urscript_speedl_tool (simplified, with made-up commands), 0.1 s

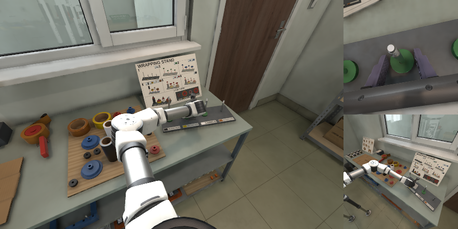R 93 626 682, -13 77 63, 98 -1 22, 49. Base. Camera 655, 0 67 74, 100 0 0

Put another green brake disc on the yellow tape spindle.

speedl(in_tool([0.000, 0.000, 0.000, 0.00, 0.00, 0.00]), a=5)
rq_move(113)
set_base([0.000, 0.000, 0.00])
